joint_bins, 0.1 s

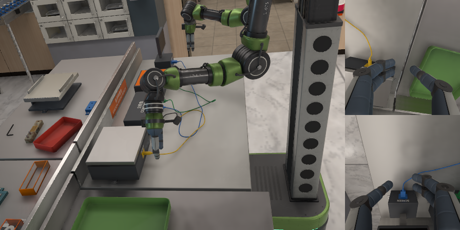R joints 25 -3 100 -33 -73 -116, 432 -445 123, 8 0 -100, -9 100 0, 40, tips 0 -29 146, 12 28 147, -12 28 147. L joints 26 4 97 -37 -83 -107, 456 473 155, 9 2 -100, -15 99 0, 30, tips 0 24 145, 12 -23 146, -12 -23 147. Torso joints 730. Base. Camera 186 1295 866, 19 -81 -56, -98 -14 -14

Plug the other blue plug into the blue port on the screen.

done
